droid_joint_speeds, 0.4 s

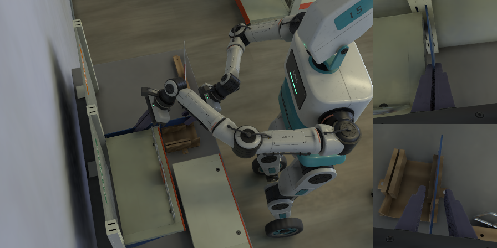R joints 43 33 -68 118 -164 83 64, 507 -89 874, 65 10 -75, 15 -99 0, 34. L joints 90 2 -87 53 -124 77 65, 709 35 1019, 57 11 -82, 18 -98 0, 2. Torso joints 391. Base. Camera 637 831 2341, -7 -52 -85, -99 10 2

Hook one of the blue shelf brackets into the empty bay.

[0.00, 0.00, 0.00, 0.00, 0.00, 0.00, 0.00, 0.74, -0.05, -0.05, -0.01, -0.16, 0.01, -0.08, -0.08, 1.00, 0.000, 0.000, 0.000, 0.000]
